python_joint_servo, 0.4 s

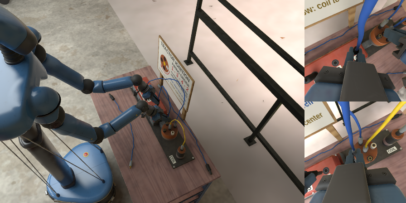R joints -8 18 86 -22 -65 29, 684 -205 987, 65 -25 -72, -33 -94 2, 11. L joints -20 30 71 15 -66 -22, 687 -57 998, 47 -41 -78, -65 -76 1, 14. Torso joints 775. Base. Camera 226 -909 2319, 26 53 -81, 90 -43 1
right.servo_j([-0.143, 0.311, 1.507, -0.378, -1.143, 0.511])
right.gripper.move(0.011)
left.servo_j([-0.343, 0.532, 1.238, 0.259, -1.144, -0.393])
left.gripper.move(0.014)
torso.move(0.775)
base.move(0.000, 0.000, 0.000)

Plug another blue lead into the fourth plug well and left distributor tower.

right.servo_j([-0.142, 0.300, 1.482, -0.389, -1.092, 0.556])
right.gripper.move(0.000)
left.servo_j([-0.347, 0.516, 1.214, 0.259, -1.077, -0.410])
left.gripper.move(0.000)
